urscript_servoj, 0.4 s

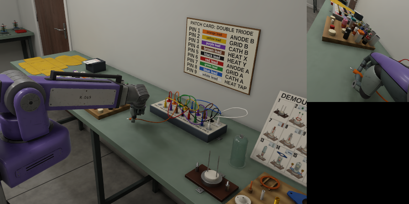R joints 9 73 18 38 -58 -64, 581 30 25, -8 9 -99, 75 66 0, 0, tips 18 37 104, 19 59 103, 7 32 70, -8 29 64, -17 31 56. Torso joints 714. Base. Camera -299 -803 708, 70 56 -43, 63 -78 1
servoj([0.1537, 1.2819, 0.018, 0.6627, -1.0143, -1.1121])
rq_move(255)
set_thumb([0.018, 0.037, 0.104])
set_index([0.019, 0.059, 0.103])
set_middle([0.007, 0.032, 0.070])
set_ring([-0.008, 0.029, 0.064])
set_little([-0.017, 0.031, 0.056])
set_torso([0.714])
set_base([0.000, 0.000, 0.0000])

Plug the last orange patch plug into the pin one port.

servoj([0.1531, 1.2926, 0.017, 0.6617, -1.0180, -1.1078])
set_thumb([0.019, 0.043, 0.101])
set_index([0.020, 0.054, 0.101])
set_middle([0.007, 0.033, 0.070])
set_ring([-0.008, 0.029, 0.062])
set_little([-0.017, 0.031, 0.057])
